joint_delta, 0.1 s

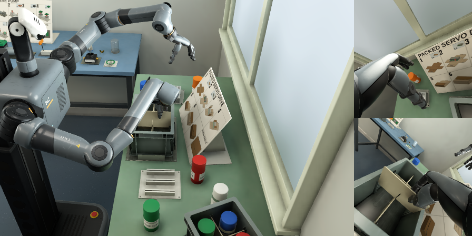R joints 68 22 -45 87 91 -79 -34, 526 131 1025, -3 6 -100, -23 97 7, 0, tips 17 41 123, 24 55 125, 6 53 124, -13 50 121. L joints 84 91 -64 87 -102 81 -134, 603 390 1173, 0 1 -100, -87 -50 0, 96, tips 17 13 122, 29 -106 123, 6 -107 125, -18 -107 121. Torso joints 649. Base. Camera 649 -1011 1894, -3 79 -61, 100 7 4

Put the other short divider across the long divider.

R498500499501499501499500t505534481i498476488m500493496r500495497 L500500500501500500500500 B500500500
